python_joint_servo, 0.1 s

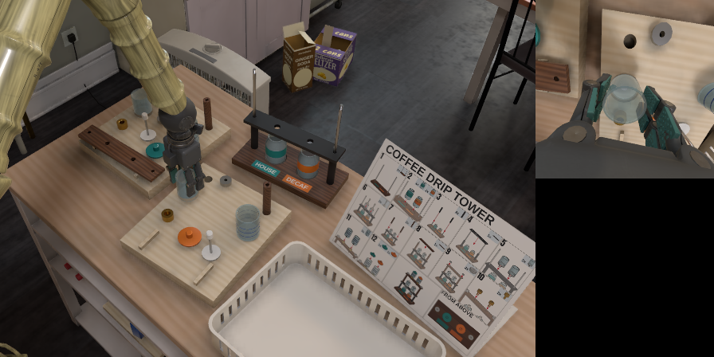R joints 127 0 -10 113 29 -16 -11, 655 -310 965, 0 0 -100, -41 -91 0, 54. Torso joints 817. Base. Camera -210 -840 2089, 63 22 -75, 35 -94 2
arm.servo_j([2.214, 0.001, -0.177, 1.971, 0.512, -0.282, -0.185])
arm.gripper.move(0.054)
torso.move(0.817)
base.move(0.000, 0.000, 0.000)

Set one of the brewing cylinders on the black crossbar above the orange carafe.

arm.servo_j([2.261, -0.016, -0.197, 1.981, 0.508, -0.327, -0.183])
arm.gripper.move(0.045)
